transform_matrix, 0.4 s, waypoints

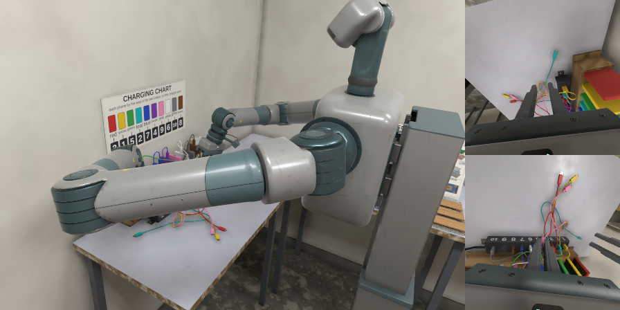R 588 -83 133, 22 31 -92, -3 95 31, 7. L 596 140 107, -2 -41 -91, 100 -6 1, 30. Base. Camera -48 805 733, 44 -80 -41, -86 -50 6
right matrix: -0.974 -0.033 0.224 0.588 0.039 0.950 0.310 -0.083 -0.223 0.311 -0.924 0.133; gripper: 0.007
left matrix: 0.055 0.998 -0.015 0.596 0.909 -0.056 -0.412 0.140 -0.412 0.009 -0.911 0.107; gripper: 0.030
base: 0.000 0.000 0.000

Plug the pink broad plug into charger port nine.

right matrix: -0.890 0.000 0.455 0.650 0.007 1.000 0.013 -0.180 -0.455 0.015 -0.890 0.108; gripper: 0.000
left matrix: 0.302 0.953 -0.001 0.658 0.953 -0.302 -0.008 0.196 -0.007 0.002 -1.000 0.069; gripper: 0.047
base: 0.000 -0.001 0.000
